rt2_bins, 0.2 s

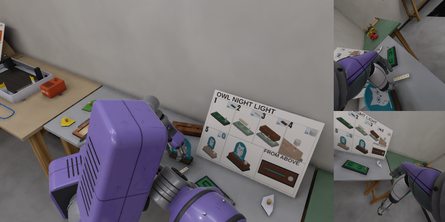R 355 -10 245, 0 0 -100, 100 0 0, 96, tips 15 -12 123, 21 106 124, 4 106 125, -13 107 122. L 403 334 111, 11 7 -99, -54 84 0, 32, tips 15 -23 124, 24 -70 126, 6 -70 125, -10 -40 66. Base. Camera 145 -329 892, 26 74 -62, 94 -35 -2

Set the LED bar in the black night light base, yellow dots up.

0 128 128 128 128 128 128 0 128 128 128 128 128 128 128 128 128 128 128 128 136 118 103 129 125 94 175 128 129 128 128 128 128 129 128 128 128 128 128 128 128 128
